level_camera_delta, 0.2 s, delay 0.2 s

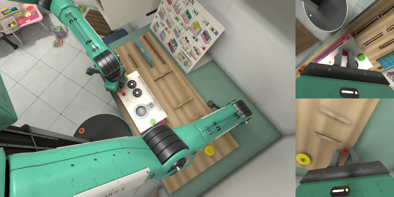R 307 791 161, 0 100 0, 43 0 90, 33. L -169 672 309, 0 100 0, 29 0 96, 17. Base. Camera 1620, -5 93 35, 100 6 0

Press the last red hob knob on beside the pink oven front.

R500500500500500500467 L500500500500500500484 B500500500
